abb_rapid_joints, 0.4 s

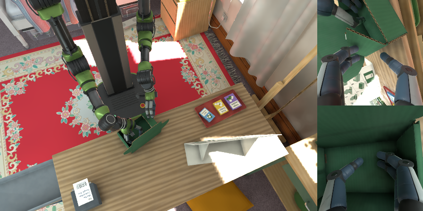R joints -6 14 67 54 -69 57, 615 -54 887, 44 21 -87, 26 -96 -10, 31, tips 0 -25 146, 12 23 147, -12 23 147. L joints -22 -8 101 -14 -77 -6, 534 77 947, 79 -24 -56, -42 46 -78, 47, tips 0 32 145, 12 -34 148, -12 -31 146. Torso joints 775. Base. Camera 1025 -110 2198, -38 18 -91, 40 92 1
T_ROB_R: MoveAbsJ [-6.2,13.5,66.6,54.2,-69.2,56.5], vmax, fine, tool0;
T_ROB_R: g_MoveTo 30.6;
T_ROB_R: Set_thumb [0.0,-24.6,145.6];
T_ROB_R: Set_index [11.5,23.0,146.8];
T_ROB_R: Set_middle [-11.5,23.1,146.7];
T_ROB_L: MoveAbsJ [-22.3,-7.9,100.5,-14.0,-77.0,-6.1], vmax, fine, tool0;
T_ROB_L: g_MoveTo 46.7;
T_ROB_L: Set_thumb [0.0,31.7,145.4];
T_ROB_L: Set_index [11.5,-33.8,147.6];
T_ROB_L: Set_middle [-11.5,-30.6,146.4];
Set_torso [775.0];
Set_base [0.0,0.0,0.0];

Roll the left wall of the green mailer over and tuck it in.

T_ROB_R: MoveAbsJ [-6.0,13.8,65.0,55.0,-69.0,55.7], vmax, fine, tool0;
T_ROB_R: g_MoveTo 34.0;
T_ROB_R: Set_thumb [0.0,-24.5,145.3];
T_ROB_R: Set_index [11.5,23.8,146.6];
T_ROB_R: Set_middle [-11.5,29.8,149.5];
T_ROB_L: MoveAbsJ [-18.2,-0.8,95.7,-13.4,-84.4,-32.6], vmax, fine, tool0;
T_ROB_L: g_MoveTo 38.7;
T_ROB_L: Set_thumb [0.0,25.9,144.4];
T_ROB_L: Set_index [11.5,-28.7,146.2];
T_ROB_L: Set_middle [-11.5,-25.9,145.6];
Set_base [0.2,0.0,0.0];
